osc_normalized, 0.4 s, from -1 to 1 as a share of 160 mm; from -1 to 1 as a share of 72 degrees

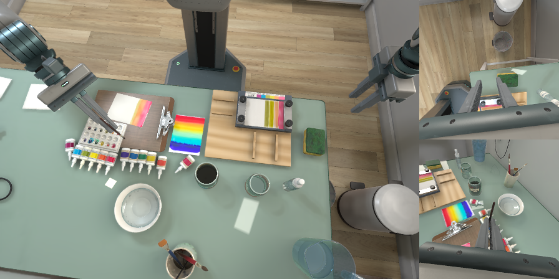R 669 -166 202, 40 52 -76, 80 -60 0, 5. L 496 543 178, 0 0 -100, 100 4 0, 40. Base. Camera 863 145 770, -31 -5 -95, -12 99 -1

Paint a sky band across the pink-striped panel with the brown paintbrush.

[-0.176, -0.576, -0.115, 0.013, -0.005, -0.066, 1.00, -0.001, -0.002, 0.002, 0.000, 0.000, 0.000, 0.37, 0.000, 0.000, 0.000]
